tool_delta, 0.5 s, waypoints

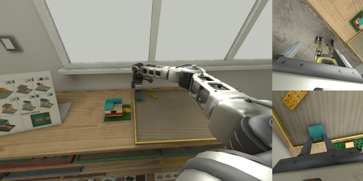R 13 414 527, 0 100 0, 6 0 -100, 40. L -347 61 41, 0 100 0, 84 0 54, 110. Base. Head -33 35. Camera 458, 0 57 82, 100 0 0

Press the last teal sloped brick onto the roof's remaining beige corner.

R468532444499500540490 L500500500 B500500500
